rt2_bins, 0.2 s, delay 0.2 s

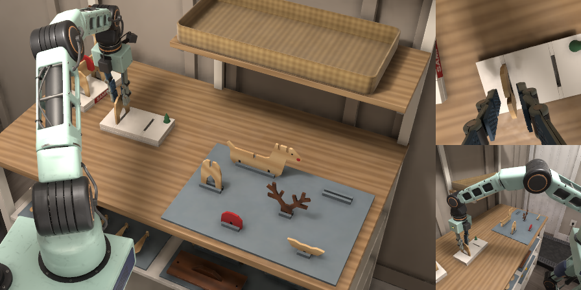R 680 158 927, 8 -2 -100, -16 -99 0, 28. Base. Camera -719 -496 2085, 72 18 -67, 25 -97 0

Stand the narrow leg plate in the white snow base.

0 120 115 144 128 127 116 203 128 128 128
